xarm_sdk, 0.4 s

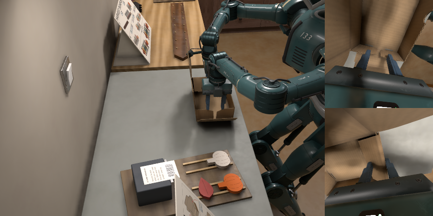R 438 -111 56, -1 0 -100, 0 -100 0, 37. L 435 98 74, 1 0 -100, -100 -1 -1, 47. Base. Camera 606 1173 927, 3 -78 -62, -100 0 -5
right.set_servo_cartesian([438.1, -110.9, 55.8, -179.9, 0.5, 0.3])
right.set_gripper_position(288)
left.set_servo_cartesian([435.2, 97.7, 73.7, -179.2, -0.1, -89.6])
left.set_gripper_position(367)
base.move(0.0, 0.0, 0.0)

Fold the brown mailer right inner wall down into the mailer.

right.set_servo_cartesian([438.1, -113.8, 36.6, -179.9, 0.5, 0.3])
right.set_gripper_position(249)
left.set_servo_cartesian([435.7, 98.7, 68.2, -179.4, 0.0, -89.6])
left.set_gripper_position(375)
base.move(-0.1, -0.1, 0.0)
